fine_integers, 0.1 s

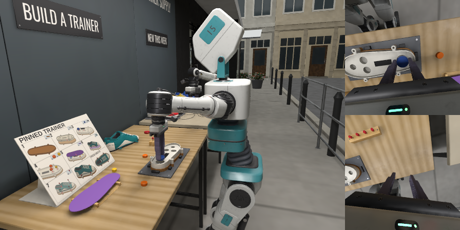R 301 -300 192, 0 0 -100, -38 -92 0, 51. L 343 225 73, 0 0 -100, -2 100 0, 42. Base. Camera -77 1210 526, 33 -92 -23, -94 -33 -3
30094,-29996,19214,-30780,6154,-27,5053,34277,22468,7318,273,-31404,-58,4166,0,0,0

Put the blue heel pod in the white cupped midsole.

30096,-29998,19211,-30781,6152,-25,5086,34417,22325,6718,269,-31402,-61,3179,1,-2,-2
